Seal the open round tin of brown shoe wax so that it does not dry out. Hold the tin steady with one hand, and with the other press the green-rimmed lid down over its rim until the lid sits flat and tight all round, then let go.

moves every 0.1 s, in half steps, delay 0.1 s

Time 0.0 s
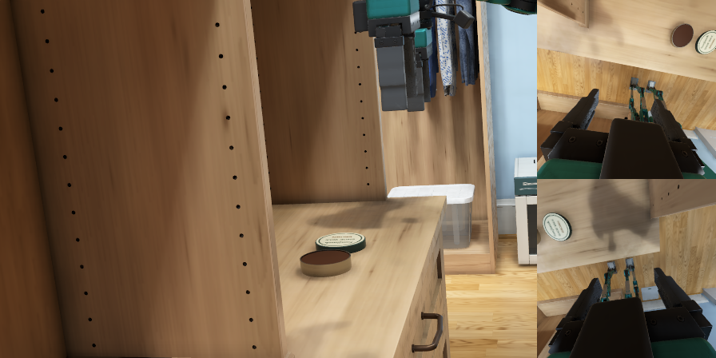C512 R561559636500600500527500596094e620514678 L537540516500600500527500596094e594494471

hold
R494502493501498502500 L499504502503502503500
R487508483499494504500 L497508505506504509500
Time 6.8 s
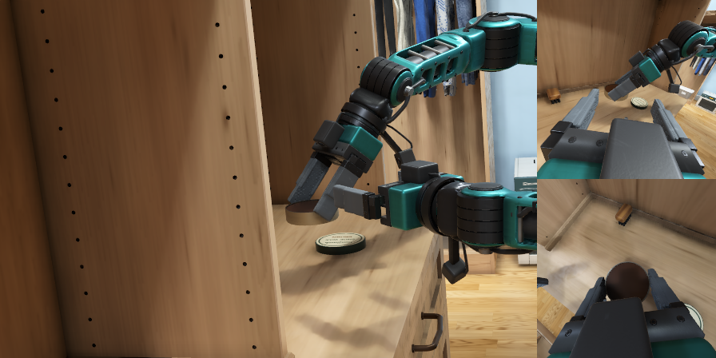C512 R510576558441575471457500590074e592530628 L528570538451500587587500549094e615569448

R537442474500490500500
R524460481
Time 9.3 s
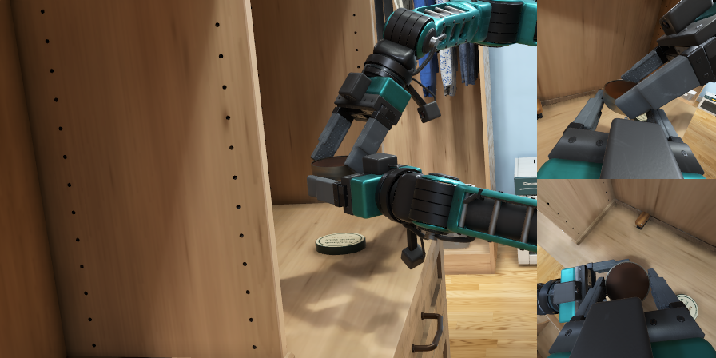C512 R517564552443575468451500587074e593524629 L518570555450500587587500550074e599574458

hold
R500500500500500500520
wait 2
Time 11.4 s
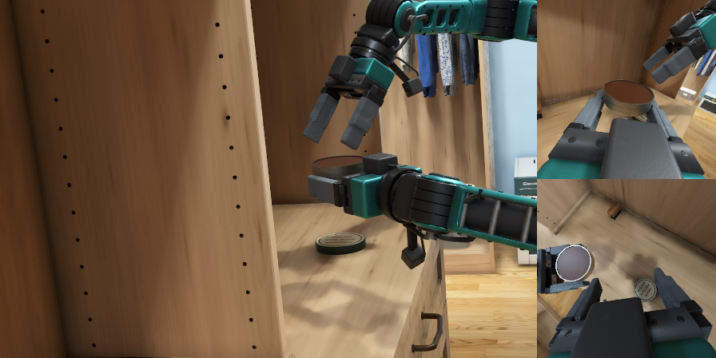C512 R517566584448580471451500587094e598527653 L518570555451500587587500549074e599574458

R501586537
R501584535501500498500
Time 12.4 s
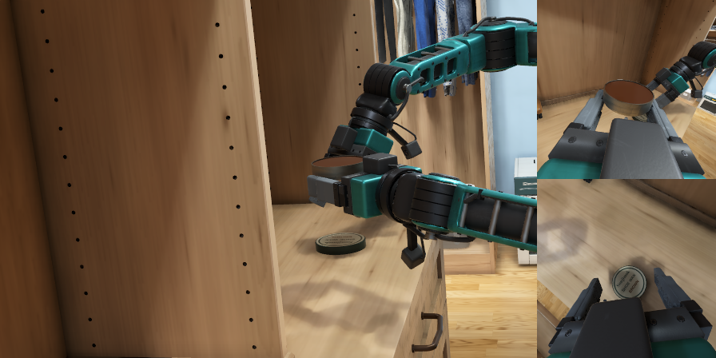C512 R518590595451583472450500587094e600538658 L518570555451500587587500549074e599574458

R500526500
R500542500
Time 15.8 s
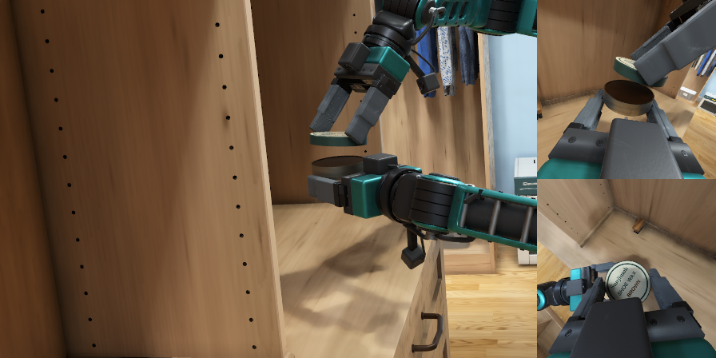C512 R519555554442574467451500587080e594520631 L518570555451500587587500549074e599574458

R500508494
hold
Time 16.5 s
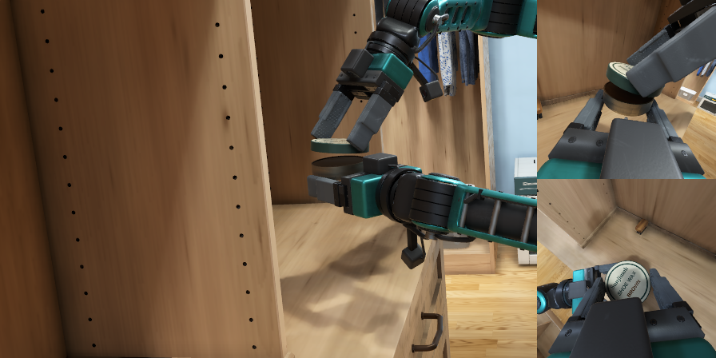C512 R519557553442574467451500587080e594521631 L518570555451500587587500549074e599574458

R498512501
R495508497
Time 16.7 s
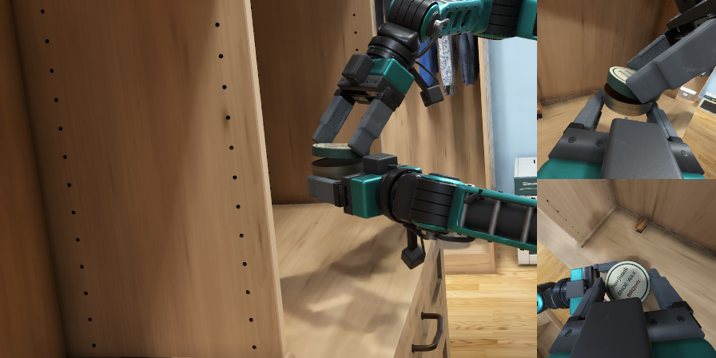C512 R519559553442574467451500587080e594522631 L518570555451500587587500549074e599574458

R492504494
R493506496504500493500
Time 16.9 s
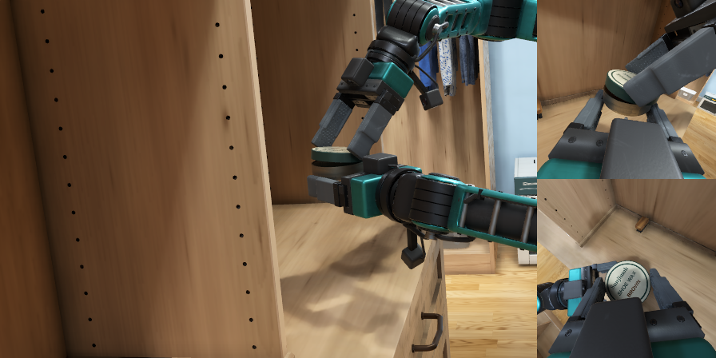C512 R518559553442574467451500587080e593522630 L518570555451500587587500549074e599574458

R496508499507500488500
R498510499509500485500
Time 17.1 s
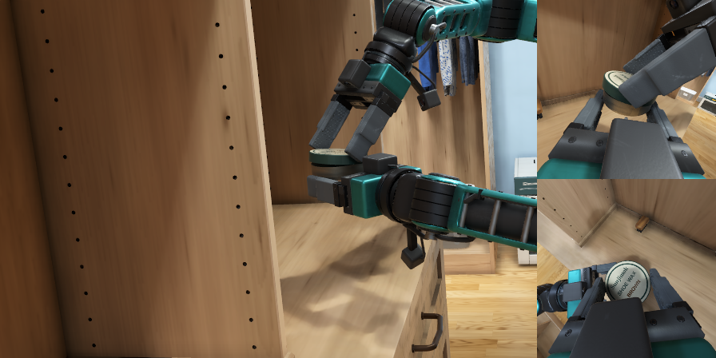C512 R517560552445577469451500587080e593523627 L518570555450500587587500550074e599574458

R500512500509500485500
R500512500
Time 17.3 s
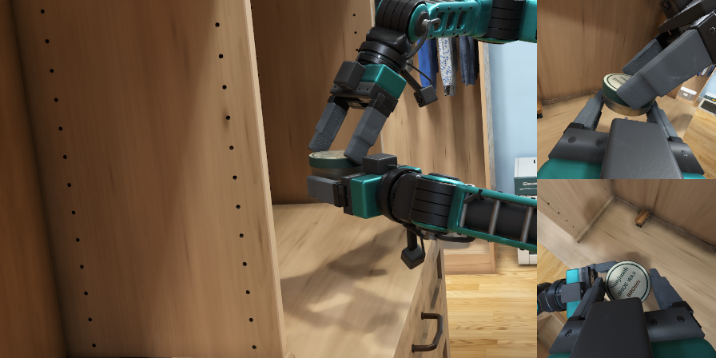C512 R517561552450581471451500587080e593523623 L518570555450500587587500550074e599574458

R502508499
R502506501
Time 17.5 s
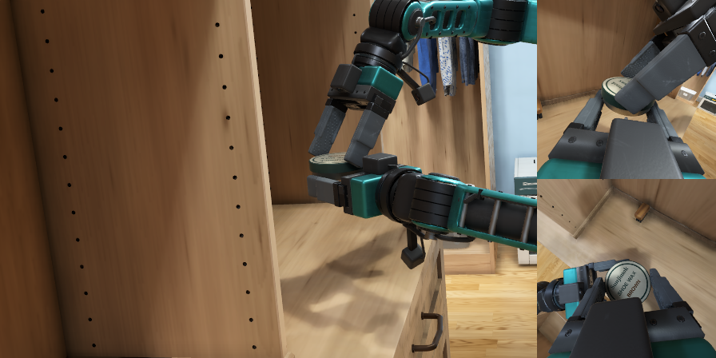C512 R517562552451583472451500587080e593523623 L518570555451500587587500549074e599574458

hold
L500496500502500499500
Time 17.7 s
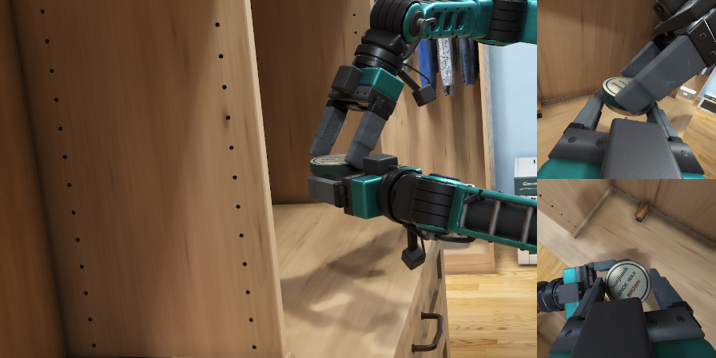C512 R518563552451582472450500587080e593523623 L518570555451500587587500549074e599574458

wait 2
R500510500
R500516500
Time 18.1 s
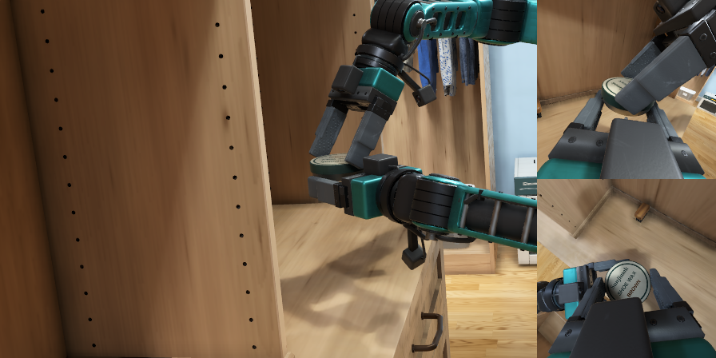C512 R518563552451582472450500587080e593523623 L518570555451500587587500549074e599574458

R500520500
R501522502
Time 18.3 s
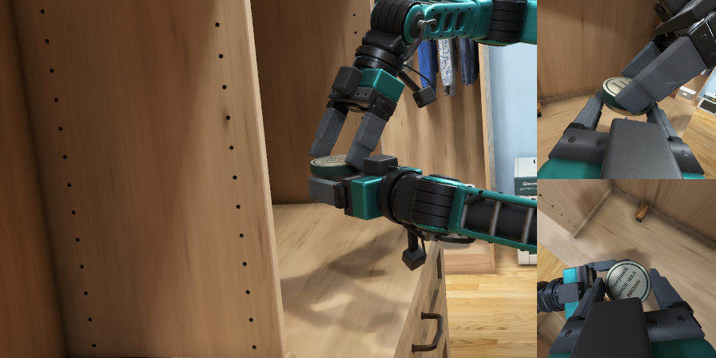C512 R518563552450582472451500587080e593524624 L518571555451501587587500549074e600574458

hold
R500518500 L500490500
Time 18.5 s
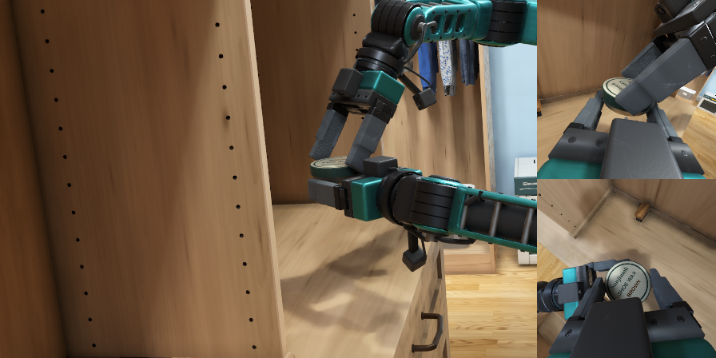C512 R518564552450582471451500587080e593524624 L518571555451501587587500549074e599574458

hold
hold
R501510502
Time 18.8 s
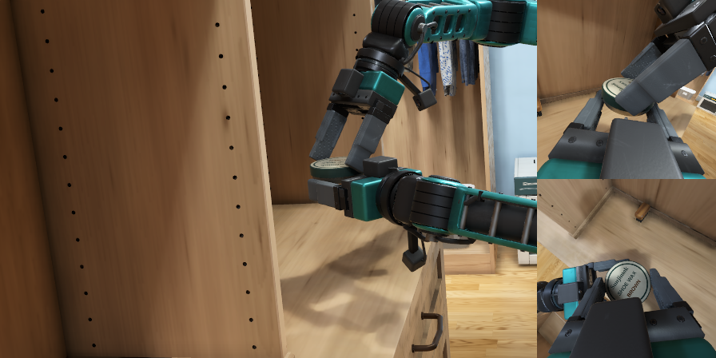C512 R518564552450582471450500587080e593524624 L518571555451501587587500549074e599574458

R501502502
R500498500
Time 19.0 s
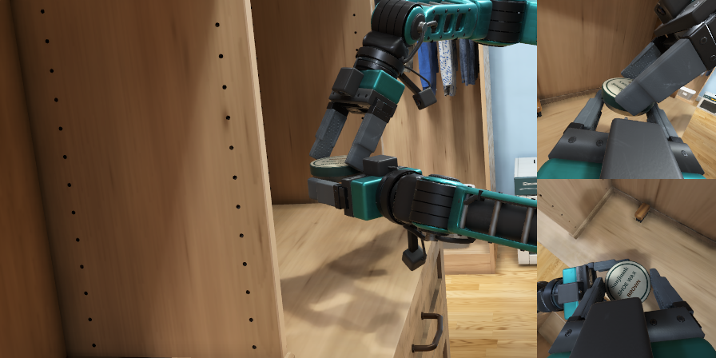C512 R518563552450582472450500587080e593523624 L518570555451501587587500549074e599574458

R500496500
R500498500
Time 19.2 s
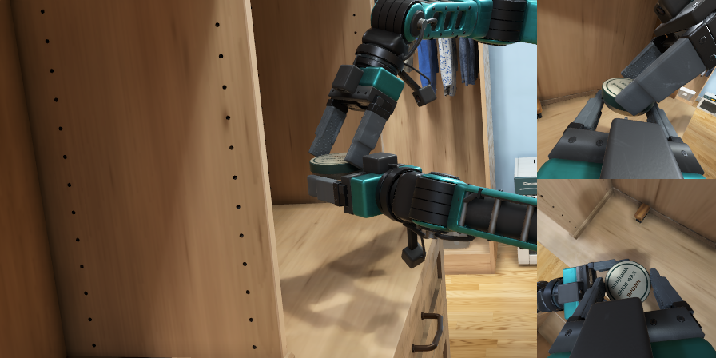C512 R518562552450582472450500587080e593523623 L518569555451500587587500549074e599574458

hold
hold
L500504500500500500520
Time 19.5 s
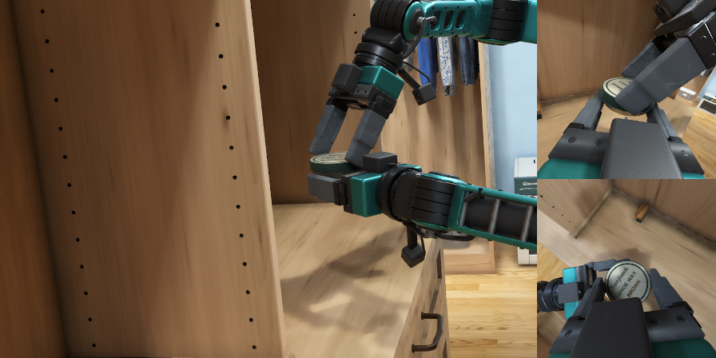C512 R518562552451582472450500587080e593523623 L518569555451500587587500549074e599574458

hold
R500498500499500498500
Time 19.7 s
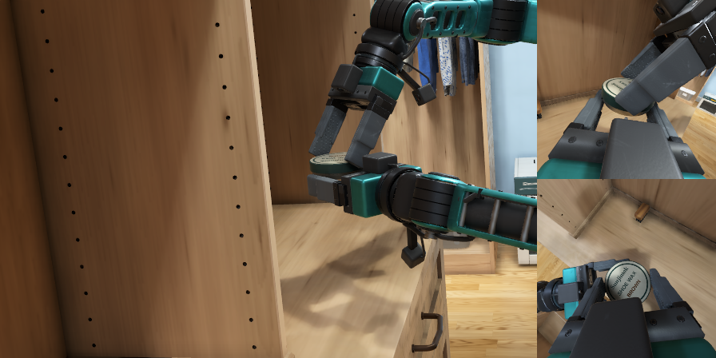C512 R518562552451583472451500587080e593523623 L518569555451500587587500549079e599574458

hold
hold
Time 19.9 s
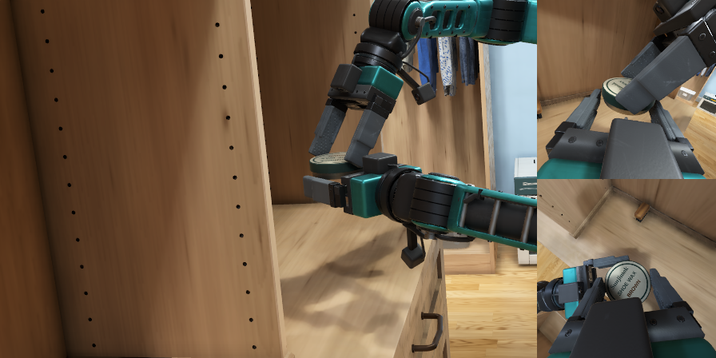C512 R518562552452583472450500587080e593523623 L518569555451500587587500549094e599574458

hold
R499500502 L503500495
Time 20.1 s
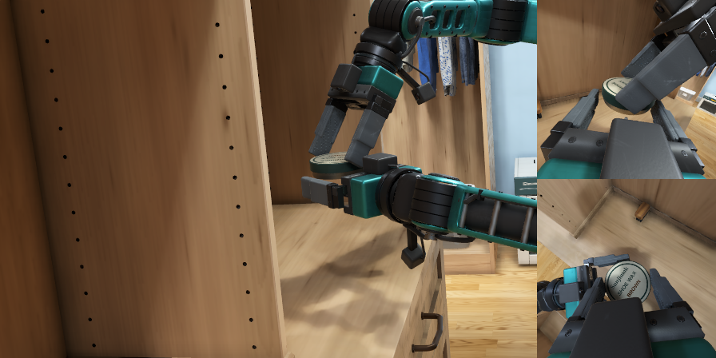C512 R518562552452583472450500587080e593523623 L518570555451500587587500549094e599574458

R499498504 L509500485
R496498507 L519500468
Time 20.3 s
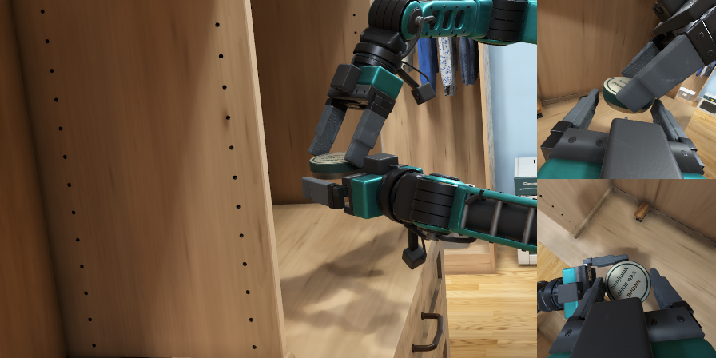C512 R517562553451583472450500587080e593523623 L519570554451500587587500549094e601574457

R494498510 L528500449
R493510514 L534500439
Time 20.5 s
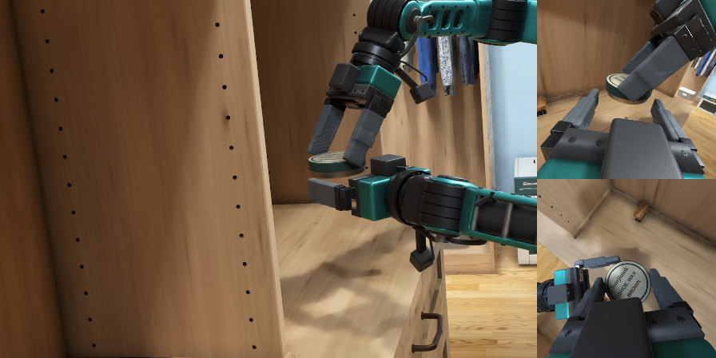C512 R517562554452583472450500587080e593523623 L522570548451500587587500549094e606574454

R490528517 L535500437e564506475
R490552515 L531500446e556514485
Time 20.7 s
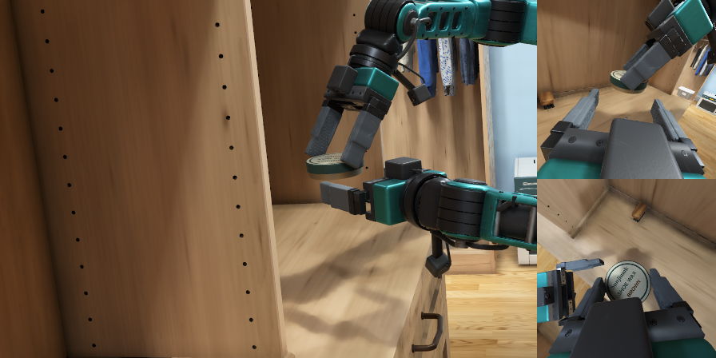C512 R516565556452583472450500587080e593525625 L526569541451500587587500549094e613574451

R493574512 L521500463e540514494
R494588510 L511500480
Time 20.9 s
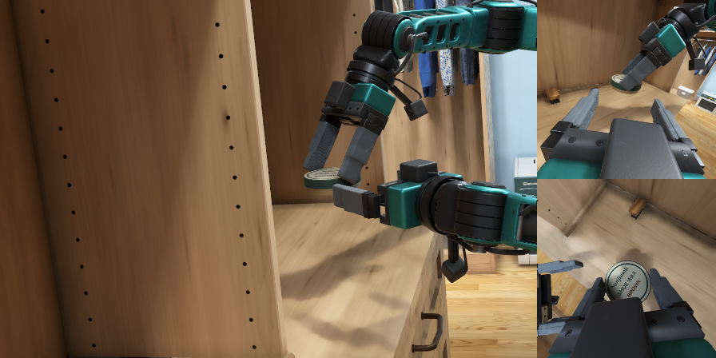C512 R515573557451583472450500587080e592529626 L528570537451500587587500549094e618575450

R494592508 L504500491
R498590507
